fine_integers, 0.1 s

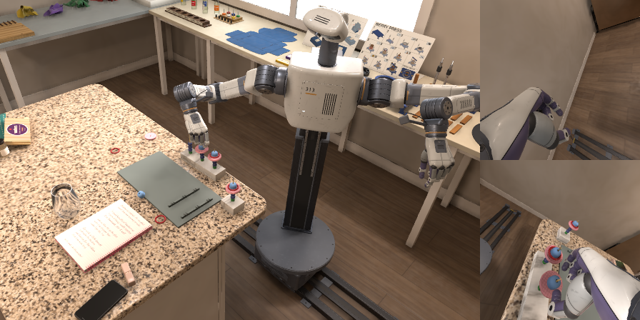R 274 -455 124, 0 1 -100, 75 66 1, 24, tips 17 20 107, 16 74 108, 6 43 73, -10 39 64, -22 40 58. L 490 350 281, 0 0 -100, -97 -25 0, 14, tips 15 -26 125, 15 -67 125, 6 -43 74, -10 -40 66, -21 -39 60. Base. Camera 1521 -50 1072, -77 -15 -62, -21 98 3
27402,-45452,12361,-12897,-28626,-132,2408,1655,1969,10701,1628,7418,10821,646,4335,7346,-969,3917,6415,-2195,4025,5827,49019,35033,28089,24835,-19167,-6,1427,1500,-2611,12454,1523,-6731,12508,613,-4345,7410,-976,-4039,6639,-2099,-3947,5952,0,0,0

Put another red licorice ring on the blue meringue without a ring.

27240,-47534,14361,-13519,-28339,-132,3247,1565,1436,10842,1558,7937,10957,648,4348,7335,-967,4006,6587,-2088,3929,5945,49028,35034,28083,24834,-19167,-7,1399,1492,-2597,12453,1508,-6691,12500,605,-4369,7428,-1013,-3971,6570,-2070,-3966,5934,-9,-9,-1
